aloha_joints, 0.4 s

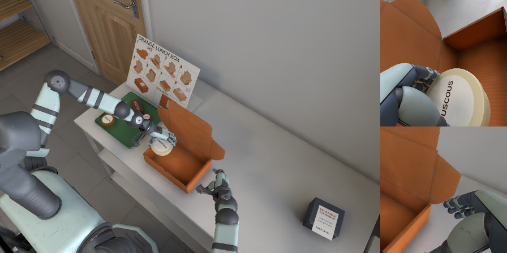R joints 129 76 48 117 33 -9 -40, 481 -234 198, -6 58 -81, 99 11 0, 81, tips 12 -10 103, 18 89 104, 4 90 105, -11 90 102. L joints 121 23 45 106 21 1 -54, 511 41 135, -1 1 -100, -67 74 1, 81, tips 13 16 100, 18 -92 103, 3 -90 105, -11 -86 102. Torso joints 682. Base. Camera 111 -450 1166, 44 37 -82, 64 -77 0
[2.119, 0.399, 0.779, 1.853, 0.371, 0.015, -0.948, 1.00, 0.013, 0.016, 0.100, 0.018, -0.092, 0.103, 0.003, -0.090, 0.105, -0.011, -0.086, 0.102, 2.256, 1.331, 0.835, 2.039, 0.570, -0.149, -0.694, 1.00, 0.012, -0.010, 0.103, 0.018, 0.089, 0.104, 0.004, 0.090, 0.105, -0.011, 0.090, 0.102, 0.682, 0.000, 0.000, 0.000]

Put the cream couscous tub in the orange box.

[2.021, 0.085, 0.869, 1.643, 0.412, 0.046, -0.780, 0.98, 0.010, 0.008, 0.102, 0.017, -0.082, 0.106, 0.004, -0.086, 0.105, -0.009, -0.083, 0.103, 2.256, 1.330, 0.835, 2.042, 0.571, -0.147, -0.692, 1.00, 0.012, -0.010, 0.103, 0.018, 0.089, 0.104, 0.004, 0.089, 0.105, -0.011, 0.090, 0.102, 0.682, 0.000, 0.000, 0.000]
